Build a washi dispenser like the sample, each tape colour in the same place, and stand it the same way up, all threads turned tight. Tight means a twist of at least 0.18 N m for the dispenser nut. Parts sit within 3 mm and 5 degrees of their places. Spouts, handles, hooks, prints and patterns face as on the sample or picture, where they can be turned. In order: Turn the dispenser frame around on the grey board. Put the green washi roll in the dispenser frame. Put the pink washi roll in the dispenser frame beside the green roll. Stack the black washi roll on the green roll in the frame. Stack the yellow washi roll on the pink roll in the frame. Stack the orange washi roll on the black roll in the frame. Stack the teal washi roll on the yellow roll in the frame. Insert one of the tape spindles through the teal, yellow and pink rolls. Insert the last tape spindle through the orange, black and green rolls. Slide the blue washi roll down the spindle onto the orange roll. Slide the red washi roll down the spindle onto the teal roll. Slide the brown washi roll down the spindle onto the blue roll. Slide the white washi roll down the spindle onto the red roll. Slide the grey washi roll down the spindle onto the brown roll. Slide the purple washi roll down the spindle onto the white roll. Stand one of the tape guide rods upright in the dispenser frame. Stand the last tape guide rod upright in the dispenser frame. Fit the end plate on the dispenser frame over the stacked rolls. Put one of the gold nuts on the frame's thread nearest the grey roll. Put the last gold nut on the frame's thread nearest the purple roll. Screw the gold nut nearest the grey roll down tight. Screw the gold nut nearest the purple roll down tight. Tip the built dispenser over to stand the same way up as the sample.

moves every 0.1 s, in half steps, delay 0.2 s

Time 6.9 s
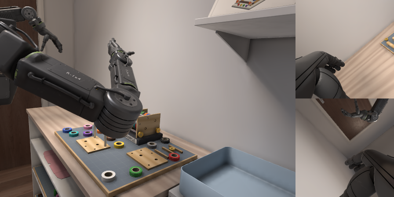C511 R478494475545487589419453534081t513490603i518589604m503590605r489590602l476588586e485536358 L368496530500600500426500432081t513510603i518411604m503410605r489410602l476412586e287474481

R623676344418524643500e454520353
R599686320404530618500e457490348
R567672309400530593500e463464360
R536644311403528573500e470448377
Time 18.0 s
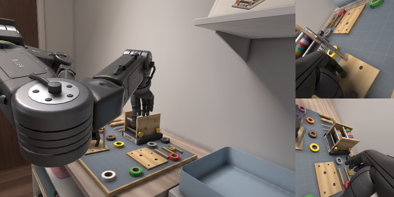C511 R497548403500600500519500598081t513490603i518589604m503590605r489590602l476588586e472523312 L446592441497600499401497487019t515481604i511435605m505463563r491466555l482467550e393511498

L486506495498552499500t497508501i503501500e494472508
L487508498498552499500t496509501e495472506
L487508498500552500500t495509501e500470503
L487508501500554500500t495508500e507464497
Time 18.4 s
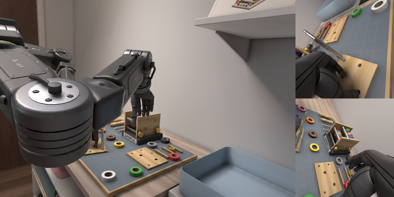C511 R497548403500600500519500598081t513490603i518589604m503590605r489590602l476588586e472523312 L446592440497600500401497514020t516483605i512436605m505464563r491466555l482467550e392506499

L487508501500554500500t494507500i503501501
L489508502498554499500t494505500
L489508502498552499500t496499499i502503500e519462484
L488508503500552500500t500483497i502515497m500500498r500500499l500500499
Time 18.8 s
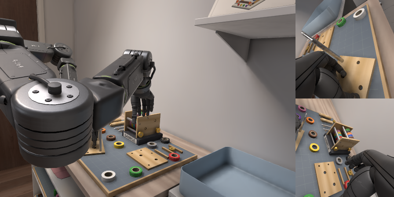C511 R497548403500600500519500598081t513490603i518589604m503590605r489590602l476588586e472523312 L445592441498600501409498541028t514489605i512435605m505464563r491466555l482467550e393500499

L488508503500552500500t502468492i504529492m500500497r500500497l501500498
L488508506500552500500t504457483i508541482
L489506509500552500500t503474490i506532488m500500497l501500498
L493500510500548500500t500496499i501505498m500500497r500500498l501500498
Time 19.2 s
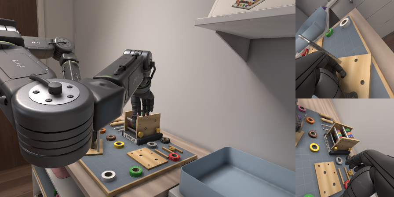C511 R497548403500600500519500598081t513490603i518589604m503590605r489590602l476588586e472523312 L444593441498600501423498564001t514469601i513448603m505464560r491466553l482467549e397493495

L494498508500542500500t498521506i498481505m500500502r500500502l500500502
L496500505500532500500t498522506i498480505m500500504r500500502l500500501
L496500505500522500500t498522505m500500504l500500501
L498504503t498520503i499488502r500500502l500500501
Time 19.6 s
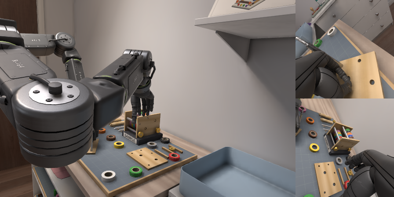C511 R497548403500600500519500598081t513490603i518589604m503590605r489590602l476588586e472523312 L443593442499600501442498581000t514468601i514448603m505464559r492466553l482467548e400489491

L496506502500506500500t498518501i499488501
Lt497517501i499487501
Lt498514501i499486501l500500501
Lt498511501i499485501
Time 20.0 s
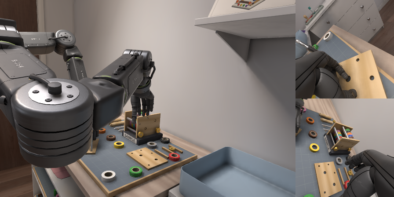C511 R497548403500600500519500598081t513490603i518589604m503590605r489590602l476588586e472523312 L443592443499600502448498586018t513484604i513443604m505464562r492466555l482467549e401487490

Li499484501
L498504499i499483501
L500498497t499504500i499482501
L500484497t499502500i499482501
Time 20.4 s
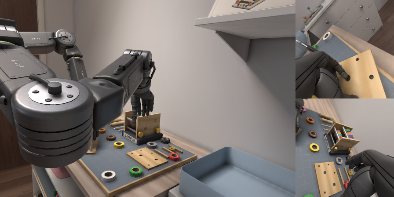C511 R497548403500600500519500598081t513490603i518589604m503590605r489590602l476588586e472523312 L443592443499600502448498586026t512491605i513442604m505464562r492466556l482467550e401487490

L500468497t501495500i499484500
L500446497t501492500
L497426498i500507500
L496410499t500495499i500512500
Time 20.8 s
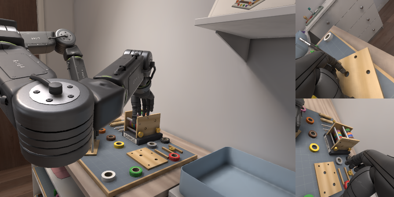C511 R497548403500600500519500598081t513490603i518589604m503590605r489590602l476588586e472523312 L443590443499600501448498586036t512492605i512424605m505464562r492466556l482467550e400484490

L497400500
L497396500t500499500i500506500
L497396500
L496410499
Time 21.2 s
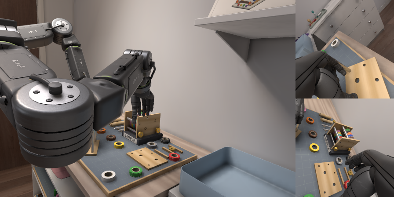C511 R497548403500600500519500598081t513490603i518589604m503590605r489590602l476588586e472523312 L443576443499600502448498586024t512485604i512434605m505464562r492466556l482467550e397469487

L496430499
L496454499
hold
hold
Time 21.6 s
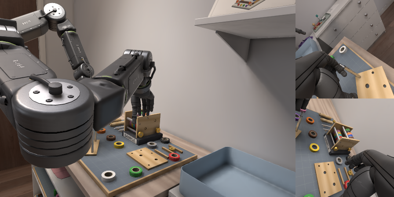C511 R497548403500600500519500598081t513490603i518589604m503590605r489590602l476588586e472523312 L443562442499600502448498586023t512486605i512436606m505464562r492466556l482467550e393458483

hold
hold
L497508500502498497500t500502500i500497500
L494520501503496492500t500507500i500492500
L490542503507492483500t500507500
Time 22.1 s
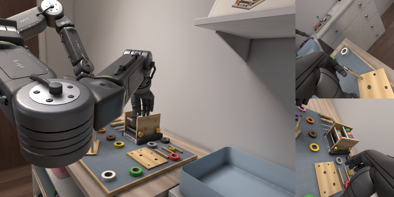C511 R497548403500600500519500598081t513490603i518589604m503590605r489590602l476588586e472523312 L443560443499600502448498586023t512486605i512436606m505464562r492466556l482467550e392457482

L488564503510488475500
L486584505512488474500
L488594503512488474500
L490596503509492481500
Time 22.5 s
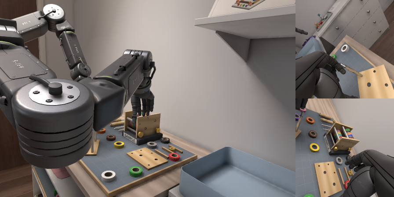C511 R497548403500600500519500598081t513490603i518589604m503590605r489590602l476588586e472523312 L442567443508600506445500583034t512492605i512428606m505464562r492466556l482467550e391468492

L492590501505494486500
L494570501
L496550499
L496528499
